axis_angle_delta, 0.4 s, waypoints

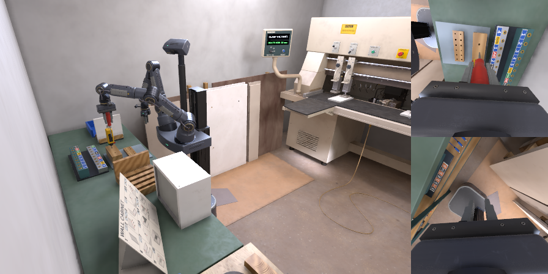R 151 -418 81, -1 0 -100, -71 -71 0, 24. L 569 -3 321, 0 0 -100, 100 -1 0, 27. Base. Camera 925 1654 946, -51 -74 -43, -82 57 -1

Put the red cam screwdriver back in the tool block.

right position: 0.2 0.2 0.1; rotation: -0.50 -0.11 0.86 0.1
left position: 0.1 0.3 -0.1; rotation: -0.83 0.32 0.46 0.1; gripper: 0.0
base: -0.1 0.0 -0.2
